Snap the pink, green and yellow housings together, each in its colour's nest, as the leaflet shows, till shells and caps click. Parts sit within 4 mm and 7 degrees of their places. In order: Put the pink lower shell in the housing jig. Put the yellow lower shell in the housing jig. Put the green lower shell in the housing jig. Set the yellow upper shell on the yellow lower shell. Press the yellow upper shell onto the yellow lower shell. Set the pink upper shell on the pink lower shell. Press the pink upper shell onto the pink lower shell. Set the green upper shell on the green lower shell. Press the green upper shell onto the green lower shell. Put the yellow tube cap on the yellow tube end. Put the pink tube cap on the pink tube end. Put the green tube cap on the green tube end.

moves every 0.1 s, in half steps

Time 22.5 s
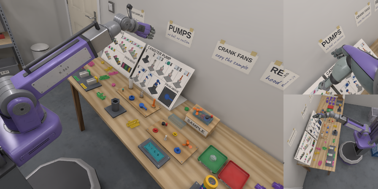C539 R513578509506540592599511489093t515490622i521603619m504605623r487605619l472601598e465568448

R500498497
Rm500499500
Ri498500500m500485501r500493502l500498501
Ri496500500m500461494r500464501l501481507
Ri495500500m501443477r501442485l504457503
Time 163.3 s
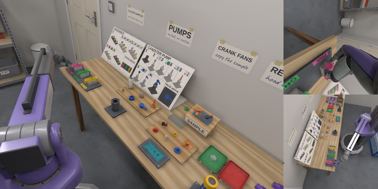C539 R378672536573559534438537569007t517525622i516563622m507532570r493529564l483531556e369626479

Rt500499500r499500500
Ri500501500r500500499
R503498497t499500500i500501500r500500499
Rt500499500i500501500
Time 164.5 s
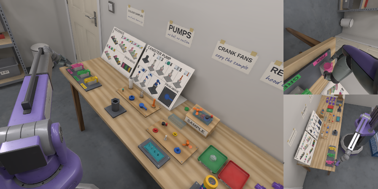C539 R376669532573560533438537569018t515521622i516575623m506534583r492531577l482532569e368625476

R535440448502524513500m500501503l500501502
R575438446504534520500t500498500i500501500m500501503l500500502
R598440448505538521500m500501502
R602446449505538521500m500501502
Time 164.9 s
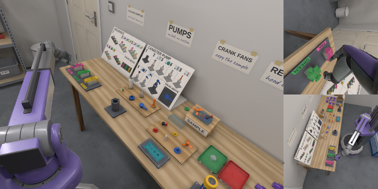C539 R391657522570569519451527583021t515519622i516575623m506535585r492531578l482532570e377614468

R605448452507538519500m500502501
R608452452507540519500
R610454449508540518500
R609458450508540518500
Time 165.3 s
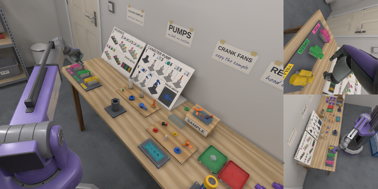C539 R413648511563578504472517595022t515519622i516576623m506537586r492531578l482532570e395604460

R610460449509540516500
R609462447509538516500
R612464444512538516500
R613466443512540516500
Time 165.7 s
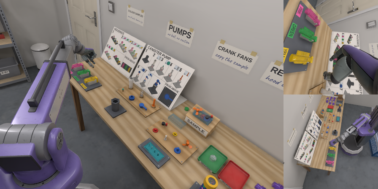C539 R435641500552585495498507600022t515519622i516576623m506537586r492531578l482532570e412598451

R613468443512540513500
R610470443512538513500
R609472442512538513500
R610474440513538512500
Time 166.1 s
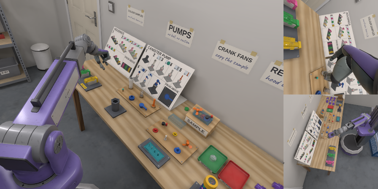C539 R457636488540591490524500597022t515519622i516576623m506537586r492531578l482532570e430593442

R610476437513538512500
R610476434515538511500
R610478434515538511500
R610480434516538509500
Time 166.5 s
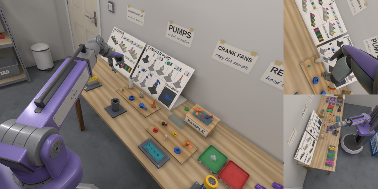C539 R479632476529595491549493587022t515519622i516576623m506537586r492531578l482532570e446590431

R610482434516538509500
R611484433518538510500
R610486432519538509500
R610488432519538509500
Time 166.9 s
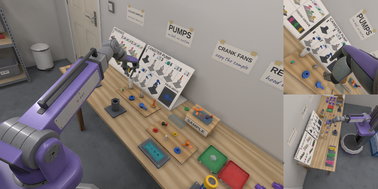C539 R501629462520598497571488569022t515519622i516576623m506537586r492531578l482532570e462588421

R608492433519538506500
R607496437519538506500
R607498437520538507500
R606500439522538506500
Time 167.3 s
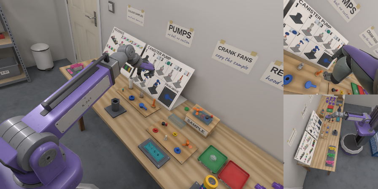C539 R522628450514599507588485546022t515519622i516576623m506537586r492531578l482532570e477588411

R606504442522538506500
R601510448522538506500
R599514452520538505500
R598518459521536503500
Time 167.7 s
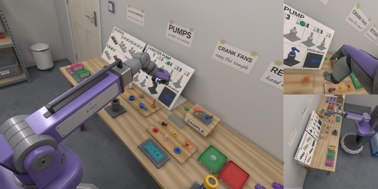C539 R543630440513598518597484518022t515519622i516576623m506537586r492531578l482532570e492591404

R597524463523536504500
R595532472524538503500
R591536479523538502500
R590544489523538502500
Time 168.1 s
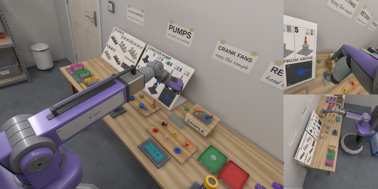C539 R562637435516594531599486490022t515519622i516576623m506537586r492531578l482532570e506597402

R589550499524538503500
R586558509524536503500
R583568521523536502500
R578576533523536502500
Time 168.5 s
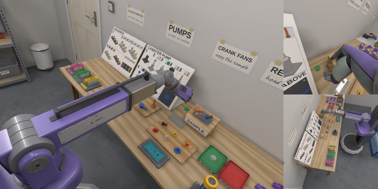C539 R580649438523588541593493463022t515519622i516576623m506537586r492531578l482532570e521607407

R573582547524536500500
R562578550520532499500
R546562544514524499500
R529542531510514501500
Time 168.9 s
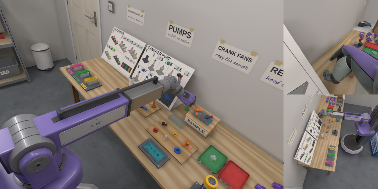C539 R592664447531583547583500445022t515519622i516576623m506537586r492531578l482532570e532621419

R511520515506506500500
R502504504
hold
hold
R501520499
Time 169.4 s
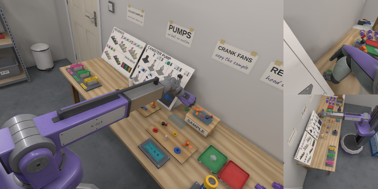C539 R593665448532582547583500444022t515519622i516576623m506537586r492531578l482532570e533624421

R503542497
R504554496
R501548496
R498540496
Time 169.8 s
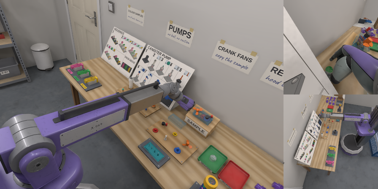C539 R593675448532582547583500444022t515519622i516576623m506537586r492531578l482532570e534632421

R501532496500500500500m500500501
R503520497
R501512496
hold
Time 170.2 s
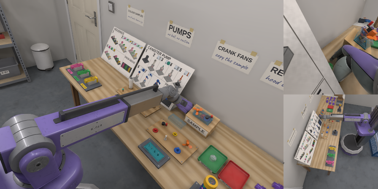C539 R593680448533582546582499443022t515519622i516576623m506537587r492531578l482532570e534637422

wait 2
R499498499m499499500
R496498499t500501500i500499500
Rt499505500i499496500
Rt499508500i499492500m501500499
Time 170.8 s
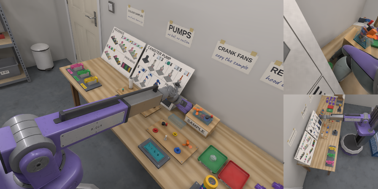C539 R593680448533582547583499444019t515520622i515574623m506536587r492531578l482532570e533637421

Rt500510500i500490499
Rt500509500i500494499
Rt500499500i500498500
Rt500506498i501493499m500500499r500500498l500500499
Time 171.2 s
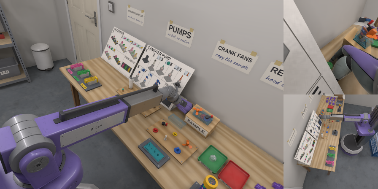C539 R593680448532582547583500444010t515527622i515568623m507536586r492531578l482532570e533637421

Rt501514495i503483497m500498496r500499496l501500497
Rt502521492i504478494m500498496l502499496
Rm500498496r500499496l502499496
Rt503521492i503477493m500498496r500499496l502499496
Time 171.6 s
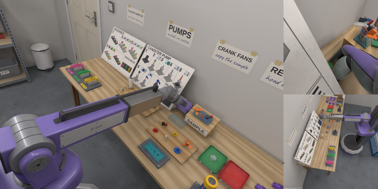C539 R593680448532582547583500444006t515528621i517565623m507534582r492530575l483531566e533637421

Rm500499496r500499496l501499496
Rm500499496r500499496l501499496
Rm500499496r500499496l501500497
R499492499m500499496r500499496l501500497
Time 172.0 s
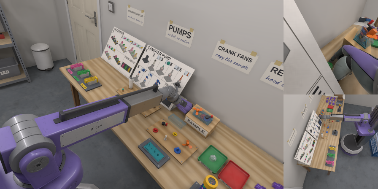C539 R593680448532582547583500444005t515528621i517565623m507533577r492529570l484530561e533637421

R499480499m500499496r500499496
R499460499m500499496r500499496l500501498
R500440497
R497416495499498499500t504521493i502478494m500500497r500500497l500501499
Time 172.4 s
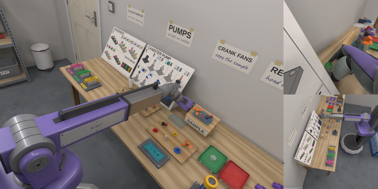C539 R593673448532582547583500444005t515528621i517565623m507531573r492528566l484531558e533630421

R488396487496492499500
R475388474489484498500
R457396461481474497500m500501499r500501498
R444408461476468494500
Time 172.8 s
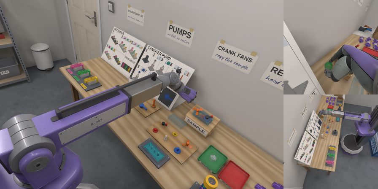C539 R588652444529585544588495453005t516528622i516565623m507532570r492528565l483531557e528612415

R436420467474464493500
R432430480474464493500
R429438490474464493500
R422446500473466492500
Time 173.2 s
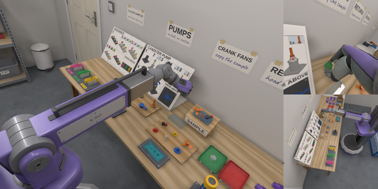C539 R574637438523591534596483479005t516528622i516565623m507532570r493529565l483531557e516600407

R418454507473466492500
R414460515474464490500
R412466523475464491500
R407472529475464491500
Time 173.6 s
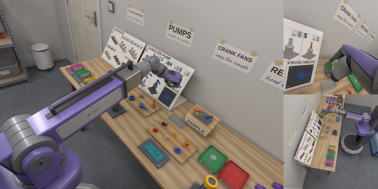C539 R556629441523595521596475507005t516528622i516565623m507532570r493529565l483531557e501593407

R404478532474466490500
R400482537475466489500
R396486541475466489500
R393490544477466487500
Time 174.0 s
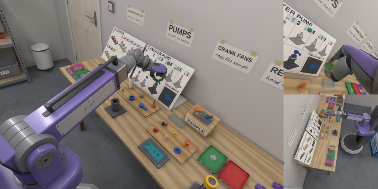C539 R536625448528596510589471535005t516528622i516565623m507532570r493529565l483531557e484590410

R391494547477464487500
R388498547477464487500
R384500549477466487500
R381504549475466486500
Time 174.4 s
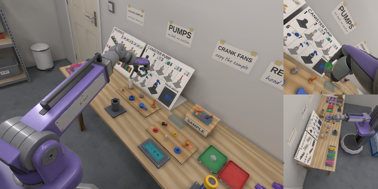C539 R513624457536593501574470560005t516528622i516565623m507532570r493529565l483531557e466590415

R381506549476466484500
R379510548478466486500
R381510546478466486500
R381512543479466484500
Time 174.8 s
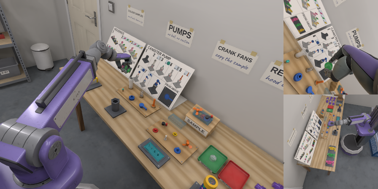C539 R489626467548588496554475580005t516528622i516565623m507532570r493529565l483531557e447592420

R378514544479468484500
R380518541479468484500
R379520539481466483500
R379520536481466483500
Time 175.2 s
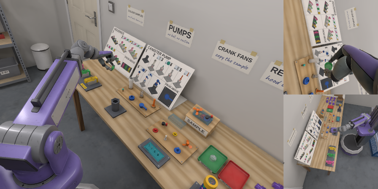C539 R464629475560580496530482594005t516528622i516565623m507532570r493529565l483531557e428596425

R379522534481468483500
R379524534482468481500
R378528531482466481500
R381532531482466481500
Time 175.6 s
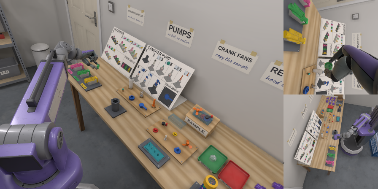C539 R439634482572570501506493600005t516528622i516565623m507532570r493529565l483531557e409600429

R385534529483466480500
R388540529483464477500
R392544527483464477500
R402548528485466478500
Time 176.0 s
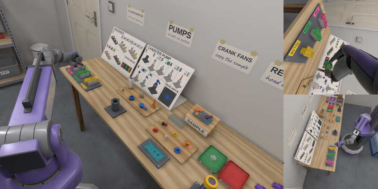C539 R417641489581557512481506598005t516528622i516565623m507532570r493529565l483531557e391608432

R411554530485466478500
R420562533486466477500
R427570537486466477500
R440578543487466478500
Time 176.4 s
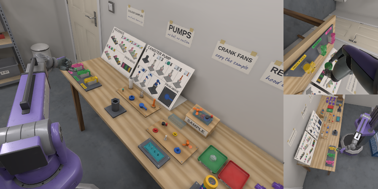C539 R399653496586544526462521590005t516528622i516565623m507532570r493529565l483531557e378619436

R452590551489466477500
R466588550490468478500
R477574544492476482500
R489550530495484490500
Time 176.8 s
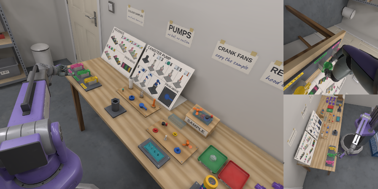C539 R391670506585533541449535578005t516528622i516565623m507532570r493529565l483531557e373635443

R498522514
R503504503500496500500
Rt501521492r499500498
hold
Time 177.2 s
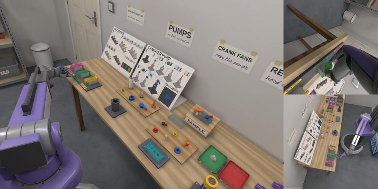C539 R391673509584532544446537576005t516528622i516565623m507532570r492529565l483531557e374638444

hold
hold
hold
R503498500
hold
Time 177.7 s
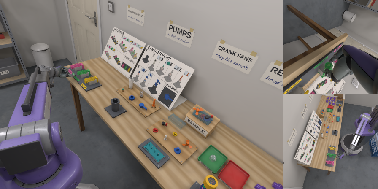C539 R391673509584532544446537576005t515528621i516565623m507532570r492529564l483531557e374638444

hold
hold
R513502506501500499500
R524506516
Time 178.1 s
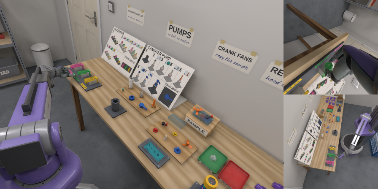C539 R392673510584531544446537576005t515528621i516565623m507532570r492529564l483531557e375638445

R524506516501500499500
R516500512
R507494504
R504492501
